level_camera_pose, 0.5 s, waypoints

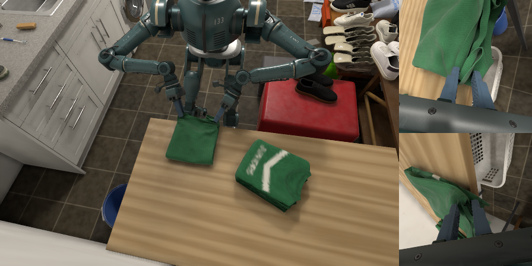R -152 879 595, 24 68 -69, 13 69 72, 22. L 8 879 559, -54 65 -54, 12 69 72, 22. Base. Camera 1738, -7 87 48, 100 8 0
R462720399524568431513569572022 L502720390446565446512569572022 B500500500

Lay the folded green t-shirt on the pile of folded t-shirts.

R462717402524568431513568572044 L503717393447565446512569572044
